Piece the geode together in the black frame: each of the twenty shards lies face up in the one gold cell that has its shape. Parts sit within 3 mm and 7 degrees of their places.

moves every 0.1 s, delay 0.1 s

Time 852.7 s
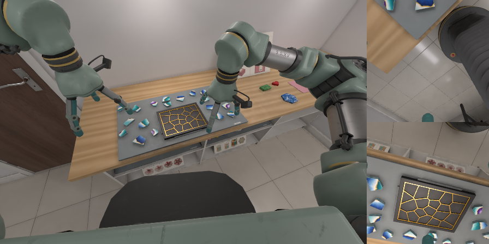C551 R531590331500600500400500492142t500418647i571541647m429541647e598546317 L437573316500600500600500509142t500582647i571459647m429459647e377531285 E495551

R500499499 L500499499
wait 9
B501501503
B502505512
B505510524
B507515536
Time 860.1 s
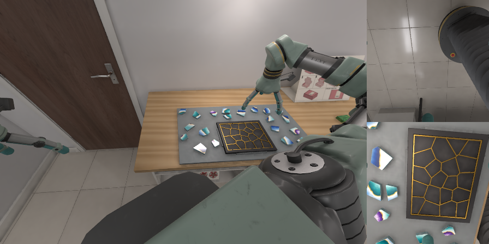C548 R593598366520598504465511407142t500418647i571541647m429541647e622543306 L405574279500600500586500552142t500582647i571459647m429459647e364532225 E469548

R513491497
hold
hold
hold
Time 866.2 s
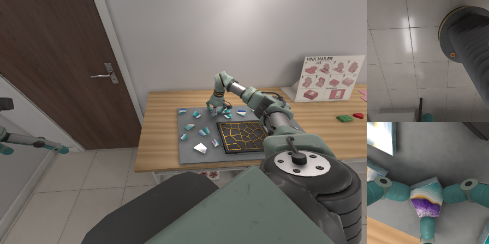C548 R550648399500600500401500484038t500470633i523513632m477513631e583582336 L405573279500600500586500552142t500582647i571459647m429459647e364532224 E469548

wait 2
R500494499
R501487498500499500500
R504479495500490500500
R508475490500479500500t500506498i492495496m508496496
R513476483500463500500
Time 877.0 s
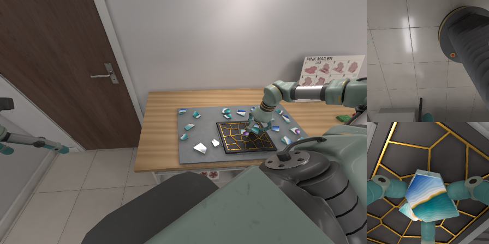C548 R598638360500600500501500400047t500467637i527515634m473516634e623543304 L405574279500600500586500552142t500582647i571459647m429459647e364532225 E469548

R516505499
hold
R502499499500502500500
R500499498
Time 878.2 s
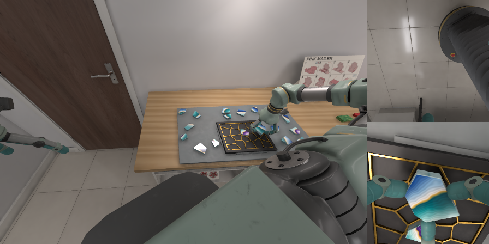C548 R605641360500600500472500404047t500467637i527516634m473516634e623542303 L405574279500600500586500552142t500582647i571459647m429459647e364532224 E469548

hold
hold
R500501498500498500500
R499504497501497500500t500510495i491493496m509494497
R499508497501497500500
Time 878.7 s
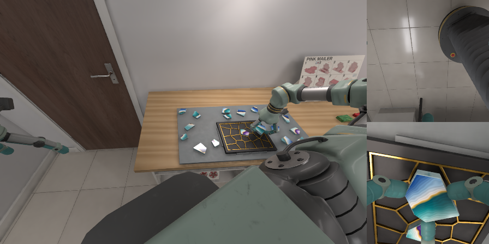C548 R605641360500600500473500404047t500467637i527516634m473516634e623542304 L405574279500600500586500552142t500582647i571459647m429459647e364532225 E469548

R499510498
R500509498
R500507499
hold
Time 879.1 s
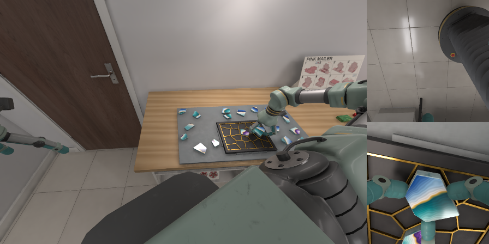C548 R605644359500600501475501403047t500467637i527516634m473516635e623543304 L405574279500600500586500552142t500582647i571459647m429459647e364532225 E469548

R500501498
hold
hold
hold
Rt500504499i494495497m507495497
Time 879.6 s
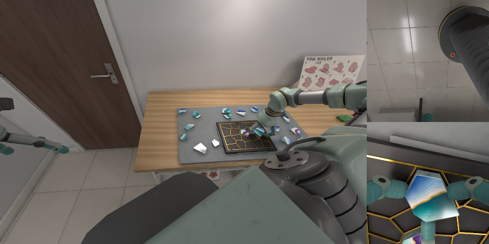C548 R605645359500600501475501403047t500467637i527516634m473516635e623544305 L405574279500600500586500552142t500582647i571459647m429459647e364532225 E469548

R500497499t500503499i498498499m503498499
Rt500500501i500500501m500500501
R500495499t500499501i501501503m498501503
R499489499t500498502i501501503m498501503
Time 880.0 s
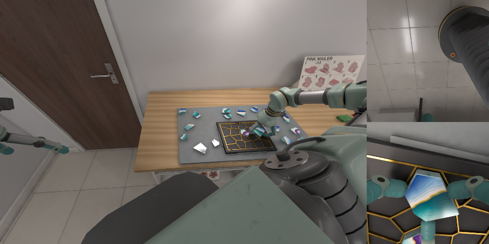C548 R605645359500600501475501403050t500466638i528516635m472517636e623544305 L405574279500600500586500552142t500582647i571459647m429459647e364532224 E469548

R499482501
R496480511500498500500t500500501
R493482525500495500500t500500499i501501500m499500500
R487487547500491500500i502501500
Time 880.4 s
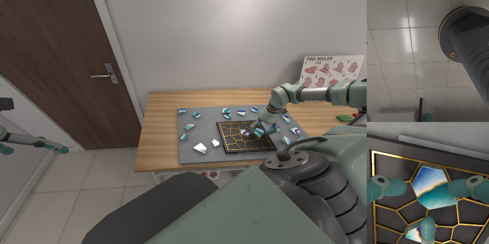C548 R605640361500600501476501403053t500465639i529517638m470518638e623542304 L405574279500600500586500552142t500582647i571459647m429459647e364532225 E469548

R483491567500488500500t500499499m499501500
R479495579499486500500m499501500e461569550
R477498581499486500500t500499500e446563557
R479502569499488500500e440548556
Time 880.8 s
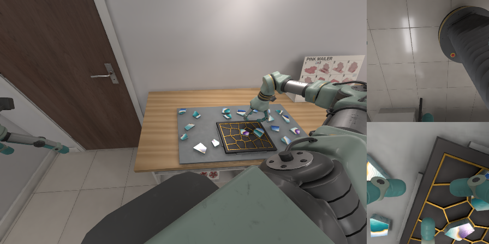C548 R600638383500600501489501401055t500464638i531518638m469518638e617557314 L405574279500600500586500552142t500582647i571459647m429459647e364532225 E469548

R482505552500490499500
R489504530
R495502514
hold
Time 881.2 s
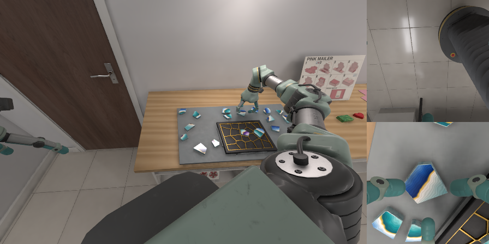C548 R595640399500600499499499400056t500464638i531518638m469518638e601569328 L405574279500600500586500552142t500582647i571459647m429459647e364532224 E469548

hold
hold
hold
R499511499
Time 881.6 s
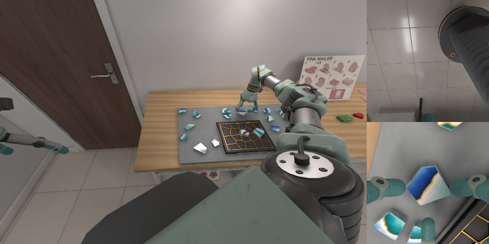C548 R595640400500600500500500400056t500464638i531518638m469518638e599570330 L405573279500600500586500552142t500582647i571459647m429459647e364532224 E469548

R498522498500501500500
R499525498500502500500
R499519498
hold
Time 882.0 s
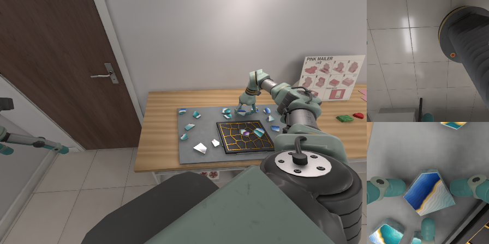C548 R594646400500600500498500400056t500464638i531518638m469518638e598572330 L405573279500600500586500552142t500582647i571459647m429459647e364532224 E469548

hold
hold
hold
R500499498t500504496i496498495m504498495
Rt500505495
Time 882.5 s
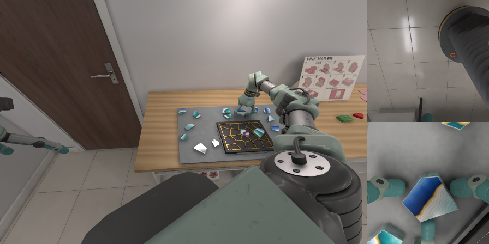C548 R594648400500600500498500400056t500464638i531518638m469518638e597574331 L405573279500600500586500552142t500582647i571459647m429459647e364532224 E469548

Ri496498496m504498496
Ri497498499m503498499
Rt500500502i499499500m501499500
Rt500502502i495497498m505496498
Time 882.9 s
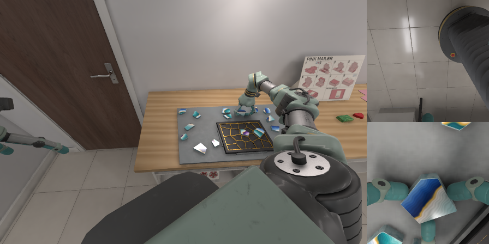C548 R594648400500600500498500400047t500468633i527516633m473516633e597574331 L405573279500600500586500552142t500582647i571459647m429459647e364532224 E469548

Rt500506500i491495495m509494495
Rt500508498i490494495m510494495
R500495498t500508497i489494495m512494494
R500489498t500510493
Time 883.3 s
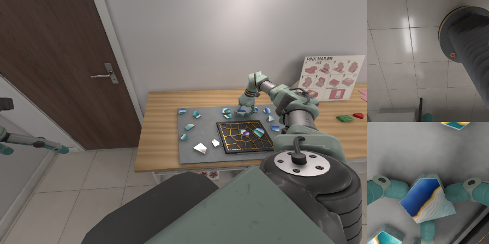C548 R594648400500600500498500400044t500468636i525514632m474515633e597574331 L405573279500600500586500552142t500582647i571459647m429459647e364532224 E469548

R497482493500502500500i491494496m511493494
R491475484500506500500
R482474470500513500500
R474476454500520500500
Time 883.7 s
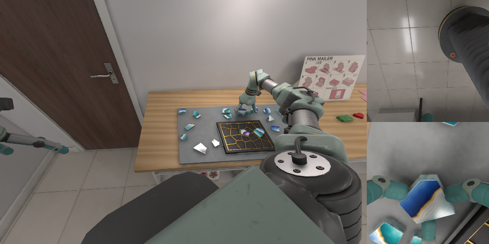C548 R593644398500600500496500400043t500468634i524514632m475516633e600571329 L405573279500600500586500552142t500582647i571459647m429459647e364532224 E469548

R466483442500526500500
R462489434500529501500i492493496m510491494
R459495431500530501500
R459497430499531501500
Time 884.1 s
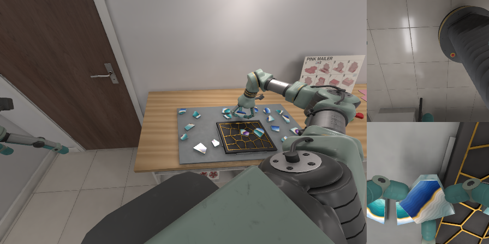C548 R584638383501600501471501404043t500468634i524514632m475515633e612564319 L405573279500600500586500552142t500582647i571459647m429459647e364532224 E469548

R458499430499531501500
R459499430499532501500
R462502435499529501500
R469506447499524501500m509491495
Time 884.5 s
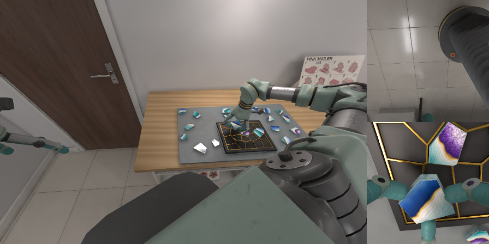C548 R571638361501600501440501420043t500468634i524514632m475515632e618556313 L405573279500600500586500552142t500582647i571459647m429459647e364532224 E469548

R478507462500517501500
R488506478500510501500
hold
hold
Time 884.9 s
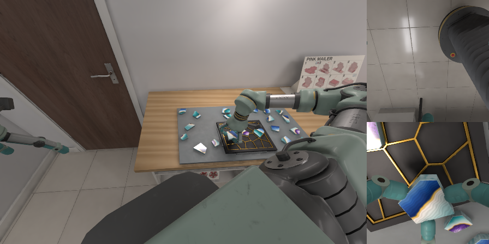C548 R563640347500600501424501435043t500468634i524514632m475515633e619555312 L405573279500600500586500552142t500582647i571459647m429459647e364532225 E469548

Ri493493497m509491495
R500498498499500500500
hold
hold
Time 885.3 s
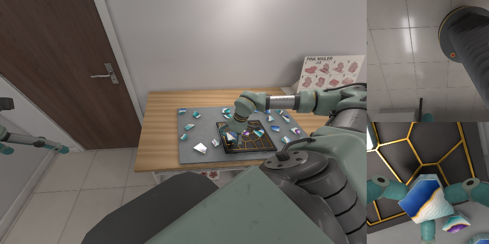C548 R562641346500600500423500436043t500468634i524514632m475515633e619555312 L405573279500600500586500552142t500582647i571459647m429459647e364532225 E469548

hold
R500502498501498501500
R500505496501497501500
R500509496
R500510497500498500500t500510494i494493497m508490495
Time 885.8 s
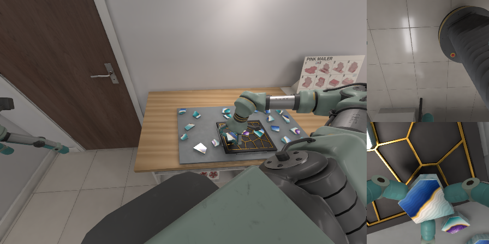C548 R562641346499600500424500435043t500468634i524514632m475515633e619555312 L405573279500600500586500552142t500582647i571459647m429459647e364532225 E469548

R499510498500499500500
R500508499
R500505499
hold
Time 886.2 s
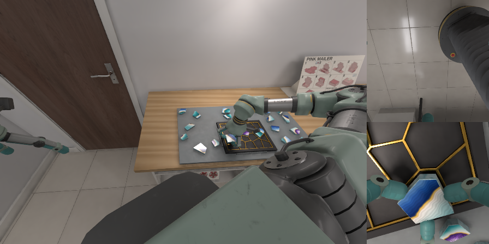C548 R562645346499600500425499434043t500467633i524513632m475514632e618557313 L405573279500600500586500552142t500582647i571459647m429459647e364532225 E469548

hold
hold
Rt500508496i496495498m506494497
R500497498t500503499i498498499m502498499
Rt500499501i501500500m499500500
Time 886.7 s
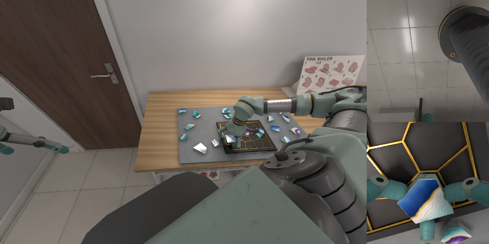C548 R562646346499600500425499434043t500467633i524513632m475514632e618558313 L405573279500600500586500552142t500582647i571459647m429459647e364532225 E469548

R500495499t500498503i502501500m498501500
R500490499t500497504i503502500m497502501
R498484499500499500500t500496505i503502501m497502502
R489481499500493500500t500498502i504503504m496502504
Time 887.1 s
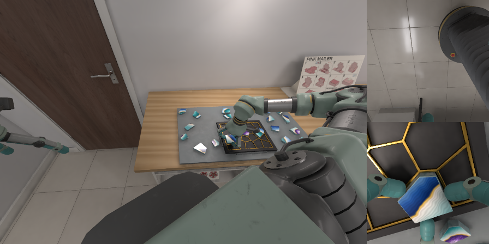C548 R562645346499600500425499434048t500464636i526514632m473515633e618557313 L405573279500600500586500552142t500582647i571459647m429459647e364532225 E469548

R476481500501484500500t500502498m497502503
R457485501501471500500i502502503
R441489503500460499500
R430493504500453499500t500501499
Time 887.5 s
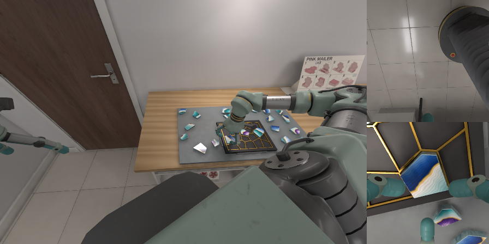C548 R556639346499600500436500423054t500464637i530517636m469517636e616560315 L405573279500600500586500552142t500582647i571459647m429459647e364532225 E469548

R425496504500450499500t500500501
R424498504500449500500
R424498503501448500500e434524542
R424498503501448500500
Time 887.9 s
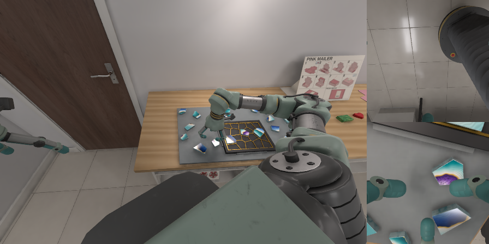C548 R533638348500600500484500401054t500465637i531517637m469517637e601575327 L405574279500600500586500552142t500582647i571459647m429459647e364532224 E469548

R427498503501450500500
R438502502500457499500
R452505502500467500500
R471505501500480500500
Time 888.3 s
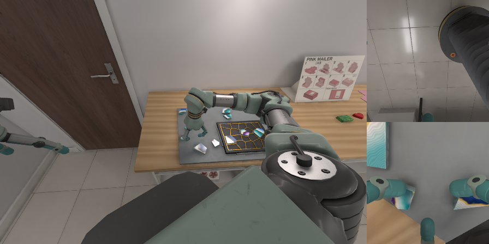C548 R510639349500600500539500408054t500465637i531517637m469517637e580580339 L405574279500600500586500552142t500582647i571459647m429459647e365532224 E469548

hold
hold
hold
hold
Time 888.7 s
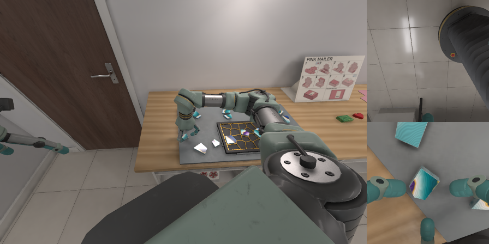C548 R503640349500600500555500416054t500465637i531517637m469517636e573580341 L405574279500600500586500552142t500582647i571459647m429459647e365532224 E469548

hold
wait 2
R501499499
R502499499
hold
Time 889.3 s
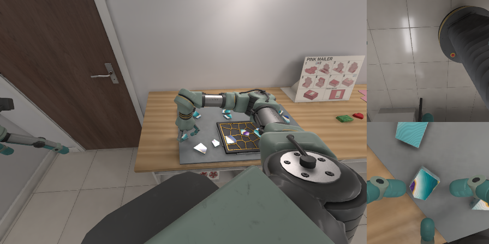C548 R502640349500600500555500416054t500465637i531517637m469517637e573580341 L405574279500600500586500552142t500582647i571459647m429459647e365532224 E469548

hold
hold
R499504500501503500500t500502498i497498496m504498496
R498510501501506500500t500504497i499500499m502500499
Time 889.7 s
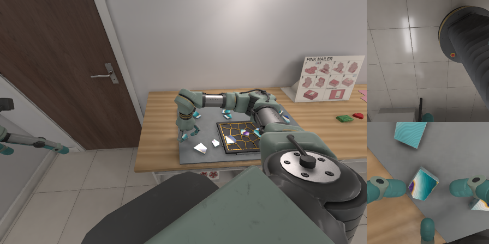C548 R503640350500600500554500416054t500465637i530517637m469517636e573580341 L405574279500600500586500552142t500582647i571459647m429459647e365532224 E469548

R498515500t500504498i495497499m505497499
R499517500t500502497i499499498m501499498
R500515499t500500501i496498498m504498498
R500512499t500504500i493496496m507496496
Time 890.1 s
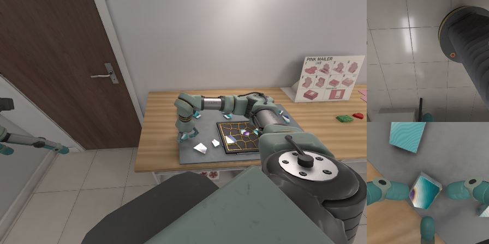C548 R502645350500600500550500413045t500469633i527515634m473515634e572583341 L405574279500600500586500552142t500582647i571459647m429459647e365532224 E469548

R501507499t500500499i501501499m499501499
Rm497502500
hold
R500499499
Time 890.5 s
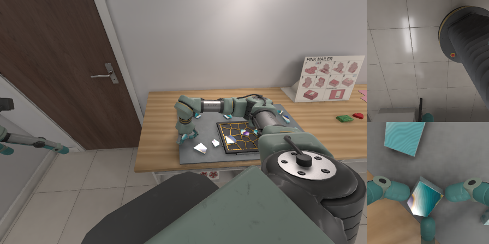C548 R502648350500600500550500413045t500469633i526515632m474515632e572585340 L405574279500600500586500552142t500582647i571459647m429459647e365532224 E469548

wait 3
Rt500503500i497498500m503498500
Rt500509500i496498500m504498500
Ri496498500m504498500
Ri496498500m504498500
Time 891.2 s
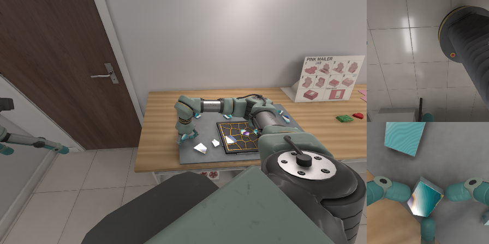C548 R502648350500600501550500413041t500472633i525515632m475515632e572585340 L405574279500600500586500552142t500582647i571459647m429459647e365532224 E469548

Rt500500499i498499499m502499499
Rt500502498i494496497m506496497
Rt500506496i490494494m510494494
hold
R501498499t500503498i495498498m505497498
R501494499
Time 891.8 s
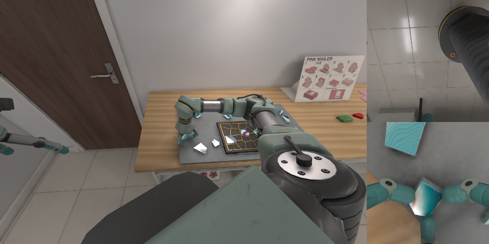C548 R502648350500600501550500413035t500476632i523513632m477513632e572585340 L405574279500600500586500552142t500582647i571459647m429459647e365532224 E469548

R503488500500499500500i495497498m505497498
R512480501500493500500t500504498i494497497m506497497
R526475503500485500500i494496497m507496497
R546477505500474500500t500505498i493496496m507496496
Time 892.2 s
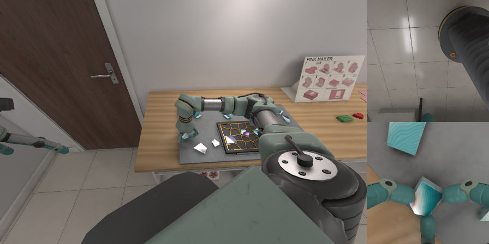C548 R503645350500600500552500414035t500476632i523513632m477513632e573583340 L405574279500600500586500552142t500582647i571459647m429459647e365532224 E469548

R562481508500465500500i492495496m508495496
R575488509499458500500t500506497i491495495m509495495
R582493511499453500500t500507497
R585497511499451500500t500507496
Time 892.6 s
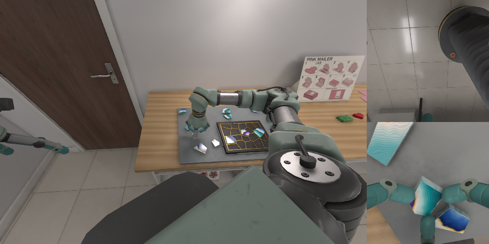C548 R520639353500600501578500437035t500475632i523513632m478513632e589573336 L405574279500600500586500552142t500582647i571459647m429459647e365532224 E469548

R585498511500450500500
R585498511500450500500
R585498511500450500500
R586498511500450500500
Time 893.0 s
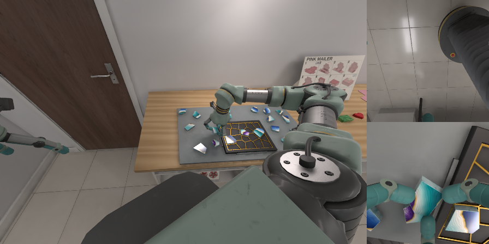C548 R547639357500600500599500487035t500476632i523513632m478513632e608563324 L405574279500600500586500552142t500582647i571459647m429459647e364532224 E469548

R585498511501450500500
R583498510501452500500
R578499510501454500500
R566503508500461499500
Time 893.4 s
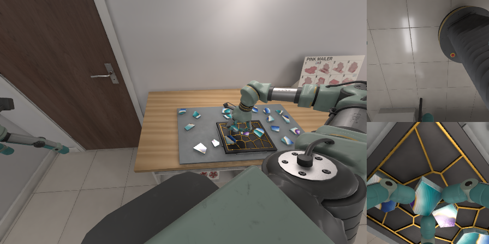C548 R575639361499600500591501541035t500476632i523513632m478513632e619554312 L405574279500600500586500552142t500582647i571459647m429459647e364532225 E469548

R551507506500469499500
R532506503500481499500
R516503501501490499500
hold
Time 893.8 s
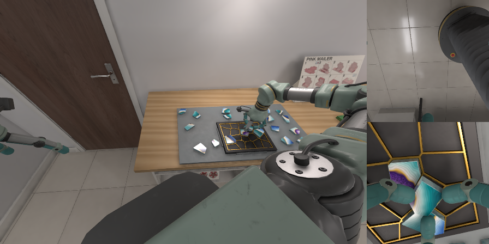C548 R593641364500600500570500572035t500476632i523513632m478513632e622551307 L405574279500600500586500552142t500582647i571459647m429459647e364532225 E469548

hold
hold
R500498498500500500500i491494495m509494494
hold
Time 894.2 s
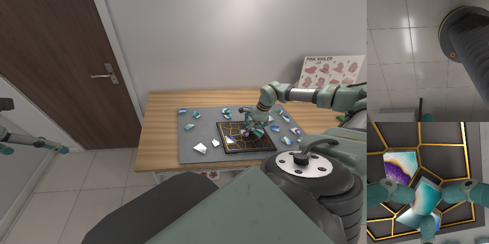C548 R595641364500600500567499574035t500476632i523513632m478513632e622550306 L405574279500600500586500552142t500582647i571459647m429459647e364532224 E469548

R499500498
R498502498501499500500
R497504498
R498506498
R498507499
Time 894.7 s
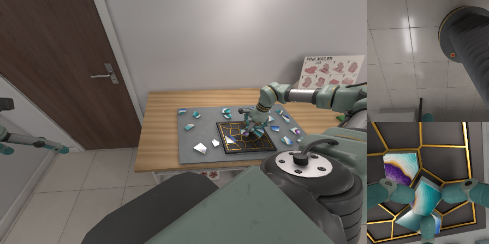C548 R595642363500600501567499574035t500475632i523513632m478513632e622550306 L405574279500600500586500552142t500582647i571459647m429459647e364532224 E469548

R499507499
hold
hold
hold
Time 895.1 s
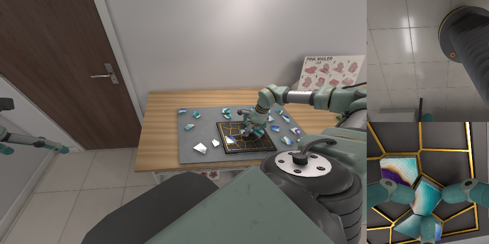C548 R594645364500600501567499575035t500475632i523513632m478513632e622551307 L405574279500600500586500552142t500582647i571459647m429459647e364532224 E469548

R500499498
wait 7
R500497498t500504499i495497498m504497498
Rt500501500i499500500m501500500
Rt500498500i501501500m499501500
R499497499t500497500i503502500m497502500
R499492499t500495500i504502500m496502500
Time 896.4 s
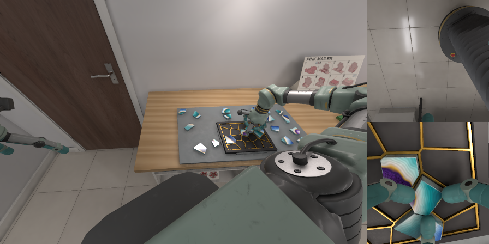C548 R594644363500600501567499574035t500475633i523513632m477513632e622551307 L405574279500600500586500552142t500582647i571459647m429459647e364532225 E469548

R498487500t500495500
R489484503t500496500i502501500m498501500
R476485508i501501500
R458488516
